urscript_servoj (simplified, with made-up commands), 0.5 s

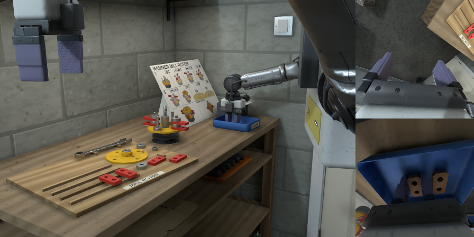R joints 112 100 -126 87 -93 76 -81, 312 -700 17, 0 0 -100, -94 35 0, 28. L joints -32 138 37 91 129 -85 27, 516 346 352, 0 0 -100, 0 -100 0, 94. Torso joints 424. Base. Camera 214 846 404, 21 -95 -23, -98 -21 -1
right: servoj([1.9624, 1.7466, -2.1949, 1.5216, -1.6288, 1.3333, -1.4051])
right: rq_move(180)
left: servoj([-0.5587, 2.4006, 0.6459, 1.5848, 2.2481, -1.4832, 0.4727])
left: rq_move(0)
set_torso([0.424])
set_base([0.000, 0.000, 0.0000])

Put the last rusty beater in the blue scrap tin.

right: servoj([1.9621, 1.7472, -2.1954, 1.5221, -1.6282, 1.3320, -1.4053])
right: rq_move(139)
set_base([0.000, 0.000, 0.0001])
